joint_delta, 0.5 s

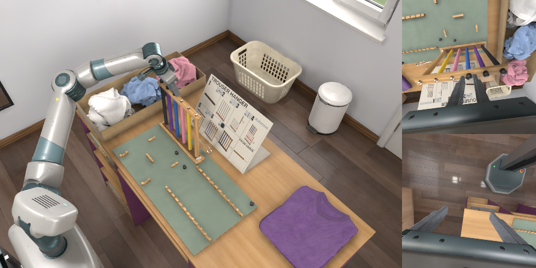R joints 31 108 -9 125 -63 100 -149, 332 -505 312, 0 0 -100, 0 100 0, 128. L joints 118 47 -102 75 97 -85 28, 748 401 349, 34 0 -94, 0 100 0, 25. Torso joints 657. Base. Camera 143 -552 1442, 39 49 -78, 79 -62 0

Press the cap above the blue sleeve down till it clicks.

R499500500500500500500500 L493441501376542425435500 B500500500
